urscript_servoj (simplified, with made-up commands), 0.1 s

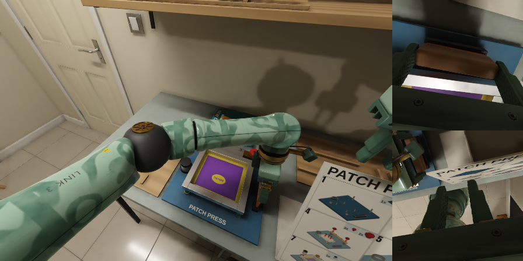R joints 147 74 -112 133 -107 126 -143, 314 -311 324, 0 -1 -100, -39 -92 1, 28. L joints 82 -22 -90 58 115 -99 -2, 379 -205 94, -14 -11 -98, -92 39 9, 99. Torso joints 331. Base. Camera 150 1 550, 71 1 -71, 2 -100 0
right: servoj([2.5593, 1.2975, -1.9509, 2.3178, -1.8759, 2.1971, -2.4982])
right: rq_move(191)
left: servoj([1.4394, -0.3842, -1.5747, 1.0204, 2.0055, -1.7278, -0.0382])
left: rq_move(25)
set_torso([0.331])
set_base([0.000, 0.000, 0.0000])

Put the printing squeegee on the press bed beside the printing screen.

left: servoj([1.4411, -0.3675, -1.5842, 1.0671, 1.9731, -1.7057, -0.0176])
left: rq_move(48)
